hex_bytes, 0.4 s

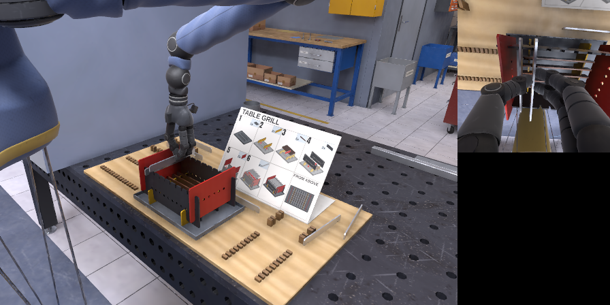R -161 540 1105, -3 100 -1, 73 1 -68, 0, tips 0 -12 176, 15 10 178, -15 10 178. Base. Camera 725, 1 44 90, 100 -2 0

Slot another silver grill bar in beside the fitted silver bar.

7FB80381B7ED8027F2FFF800800800800800800800800800800800800
